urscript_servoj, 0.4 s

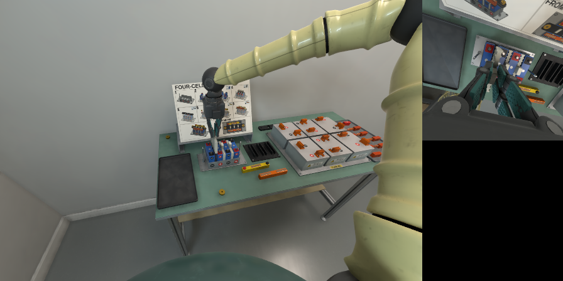R joints 135 29 44 109 -56 -64 51, 691 -116 200, 0 -1 -100, 6 -100 1, 12. Torso joints 621. Base. Camera 134 -14 628, 75 -12 -65, -16 -99 0
servoj([2.3614, 0.5129, 0.7658, 1.9024, -0.9776, -1.1105, 0.8979])
rq_move(228)
set_torso([0.621])
set_base([0.000, 0.000, 0.0000])

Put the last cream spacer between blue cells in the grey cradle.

servoj([2.3469, 0.5171, 0.7524, 1.9122, -0.9909, -1.0763, 0.9000])
rq_move(255)
set_base([0.000, 0.000, 0.0001])
